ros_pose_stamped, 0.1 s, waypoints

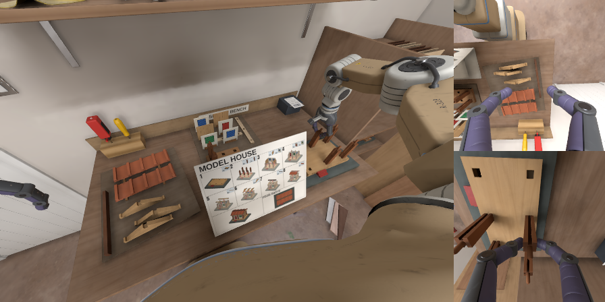R 419 -628 148, 1 -27 -96, 100 -1 2, 15, tips 0 -15 145, 0 16 146. L 307 295 366, 0 0 -100, -1 100 0, 60, tips 0 38 146, 0 -38 147. Base. Head -21 50. Camera 87 -28 643, 60 -23 -77, -36 -93 0
right_pose: {position: {x: 0.4188, y: -0.6277, z: 0.1484}, orientation: {x: 0.704, y: 0.697, z: -0.090, w: 0.100}}
right_gripper: {position: 0.0150}
right_thumb: {thumb_x: 0.0000, thumb_y: -0.0154, thumb_z: 0.1447}
right_index: {index_x: 0.0000, index_y: 0.0162, index_z: 0.1458}
left_pose: {position: {x: 0.3072, y: 0.2945, z: 0.3665}, orientation: {x: -0.003, y: 1.000, z: -0.001, w: 0.001}}
left_gripper: {position: 0.0596}
left_thumb: {thumb_x: 0.0000, thumb_y: 0.0383, thumb_z: 0.1462}
left_index: {index_x: 0.0000, index_y: -0.0379, index_z: 0.1468}
base: {forward: 0.0000, left: 0.0000, turn_left: 0.000}
head: {pan: -0.370, tilt: 0.873}

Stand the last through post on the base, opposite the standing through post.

right_pose: {position: {x: 0.4184, y: -0.6270, z: 0.1418}, orientation: {x: 0.704, y: 0.697, z: -0.090, w: 0.099}}
right_gripper: {position: 0.0005}
right_thumb: {thumb_x: 0.0000, thumb_y: 0.0098, thumb_z: 0.1315}
right_index: {index_x: 0.0000, index_y: -0.0216, index_z: 0.1232}
left_pose: {position: {x: 0.3076, y: 0.2941, z: 0.3665}, orientation: {x: -0.002, y: 1.000, z: 0.001, w: 0.002}}
left_gripper: {position: 0.0595}
left_thumb: {thumb_x: 0.0000, thumb_y: 0.0383, thumb_z: 0.1467}
left_index: {index_x: 0.0000, index_y: -0.0385, index_z: 0.1469}
base: {forward: -0.0001, left: 0.0003, turn_left: 0.000}
